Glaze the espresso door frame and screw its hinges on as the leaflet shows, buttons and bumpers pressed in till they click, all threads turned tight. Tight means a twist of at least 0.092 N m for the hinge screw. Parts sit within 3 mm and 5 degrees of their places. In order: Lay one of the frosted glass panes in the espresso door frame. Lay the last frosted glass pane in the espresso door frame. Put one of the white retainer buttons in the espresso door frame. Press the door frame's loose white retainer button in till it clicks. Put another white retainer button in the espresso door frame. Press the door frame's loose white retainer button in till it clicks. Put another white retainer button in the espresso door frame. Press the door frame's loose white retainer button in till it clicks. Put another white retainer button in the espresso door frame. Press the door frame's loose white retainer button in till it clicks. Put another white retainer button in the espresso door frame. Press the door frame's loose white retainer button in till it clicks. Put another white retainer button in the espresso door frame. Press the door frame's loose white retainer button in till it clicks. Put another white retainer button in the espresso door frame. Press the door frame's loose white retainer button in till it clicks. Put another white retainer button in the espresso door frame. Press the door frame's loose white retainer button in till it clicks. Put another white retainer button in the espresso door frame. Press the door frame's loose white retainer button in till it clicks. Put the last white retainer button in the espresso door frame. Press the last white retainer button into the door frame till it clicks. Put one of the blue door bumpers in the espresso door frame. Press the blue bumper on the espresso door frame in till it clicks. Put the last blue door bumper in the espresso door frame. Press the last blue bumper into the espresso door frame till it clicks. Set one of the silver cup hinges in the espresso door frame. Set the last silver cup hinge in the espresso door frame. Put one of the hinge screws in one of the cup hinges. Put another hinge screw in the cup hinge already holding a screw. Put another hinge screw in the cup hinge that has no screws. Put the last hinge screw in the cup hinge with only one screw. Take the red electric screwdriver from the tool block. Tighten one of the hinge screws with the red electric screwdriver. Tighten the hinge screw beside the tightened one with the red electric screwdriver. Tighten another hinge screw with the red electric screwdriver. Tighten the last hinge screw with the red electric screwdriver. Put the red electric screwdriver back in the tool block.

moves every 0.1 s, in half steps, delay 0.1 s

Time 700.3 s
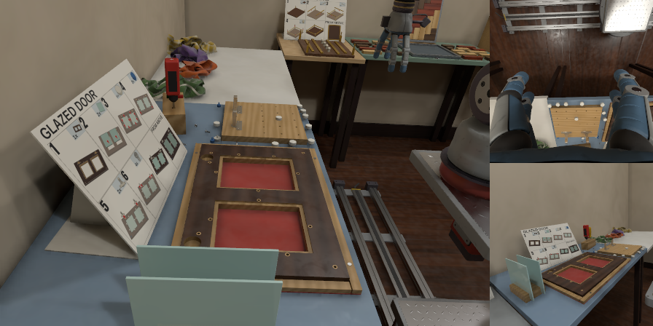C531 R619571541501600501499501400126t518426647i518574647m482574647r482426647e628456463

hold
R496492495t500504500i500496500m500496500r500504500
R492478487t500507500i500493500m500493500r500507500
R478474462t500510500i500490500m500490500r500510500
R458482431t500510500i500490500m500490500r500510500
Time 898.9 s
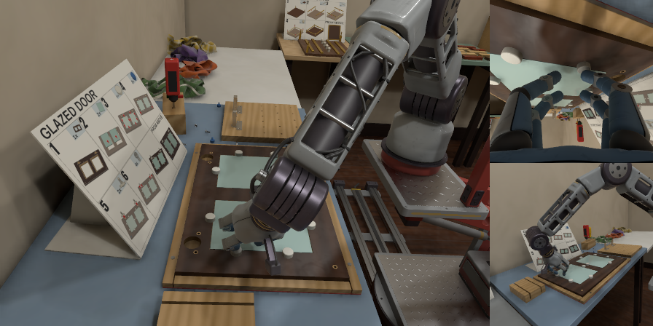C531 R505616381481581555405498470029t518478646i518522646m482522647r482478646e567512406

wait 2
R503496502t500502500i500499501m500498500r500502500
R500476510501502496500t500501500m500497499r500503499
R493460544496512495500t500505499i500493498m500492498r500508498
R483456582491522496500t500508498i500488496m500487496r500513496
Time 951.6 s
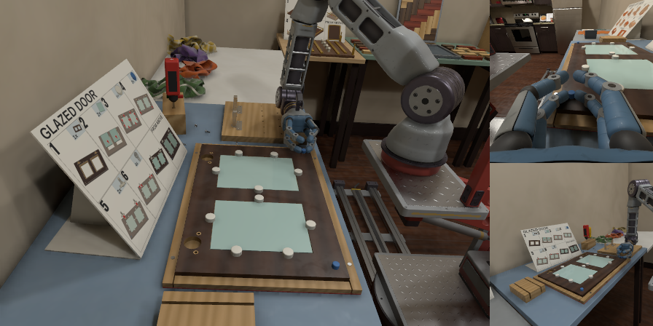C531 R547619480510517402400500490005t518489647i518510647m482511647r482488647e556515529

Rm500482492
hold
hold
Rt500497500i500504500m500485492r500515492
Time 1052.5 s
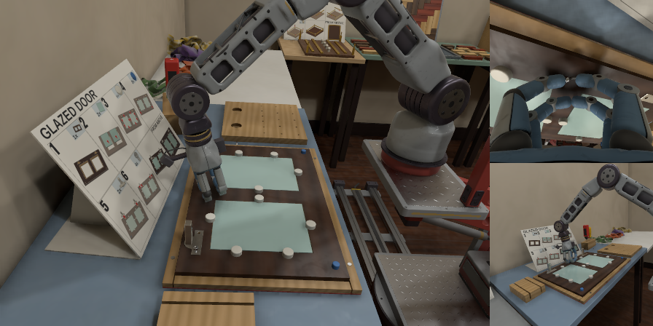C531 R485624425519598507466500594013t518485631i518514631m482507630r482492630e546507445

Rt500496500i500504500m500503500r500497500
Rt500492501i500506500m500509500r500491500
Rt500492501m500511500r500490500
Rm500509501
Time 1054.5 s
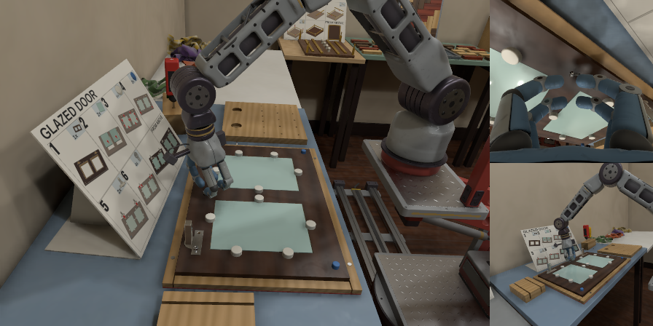C531 R485620424513599509441500581017t518483630i518515629m482515629r482485630e549504444

R499494494494460505500
R499496494495460504500
R499496494495460504500
R499496494495460504500
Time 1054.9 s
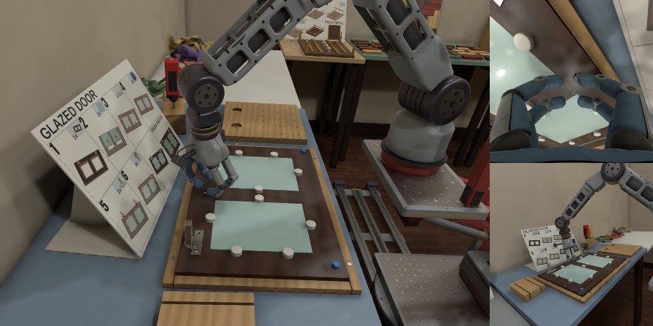C531 R484619423506599508421500561018t518483631i518517630m482517630r482483630e551501444

R499496494493460503500
R499498492493460503500
R499498494493460503500
R499496494493460503500
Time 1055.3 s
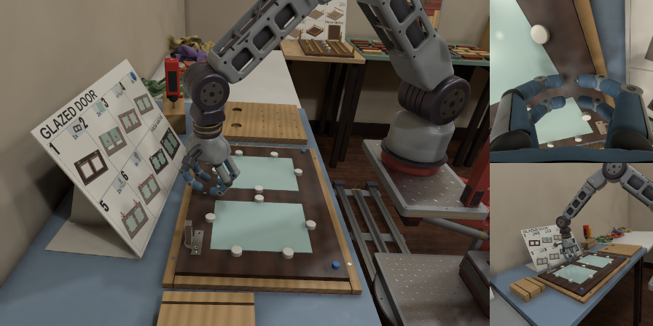C531 R484618421502600506406500535018t518483631i518517630m482517630r482483630e553499445

R499496494493462503500
R497496493492462501500
R497498493493460500500
R498498496493460500500
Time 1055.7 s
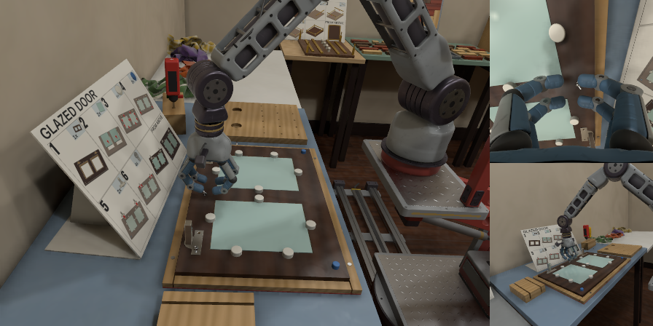C531 R484618420499600501400499508018t518483631i518517630m482517630r482483630e554498445

R499498494493460500500
R498498496493460500500
R497498493494462498500
R497500493494464498500
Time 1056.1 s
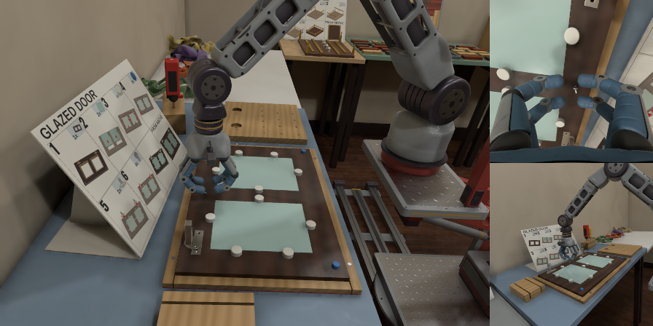C531 R483617419500600496402499479018t518483631i518517630m482517630r482483630e554498446

R499502494496474499500
R500504497497484498500
R500502500498492499500
hold
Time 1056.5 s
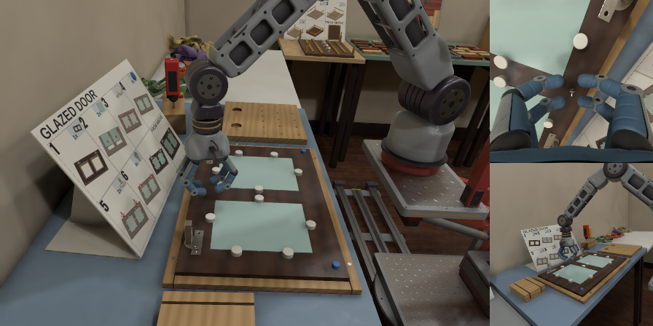C531 R483617418502600493408499461018t518483631i518517630m482517630r482483630e553498447

hold
hold
R500502497500508500500
R498508496500516500500
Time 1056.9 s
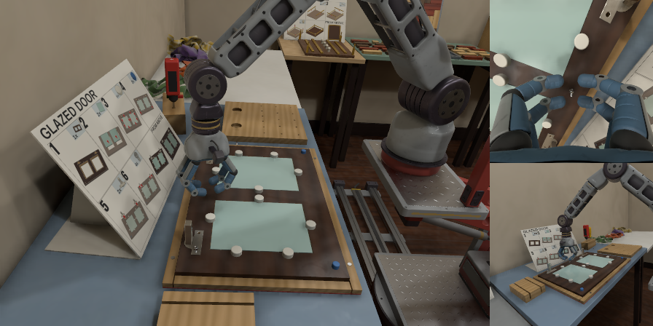C531 R483618418502600493409499459018t518483631i518517630m482517630r482483630e553499447

R495516497500518500500
R497526498500516500500
R498530499500512500500
R501532498
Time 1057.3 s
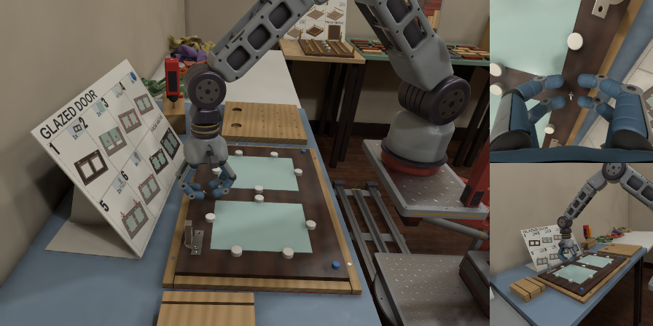C531 R482621417501600493405499470018t518483631i518517630m482517630r482483630e552500446

R500520500
hold
hold
hold
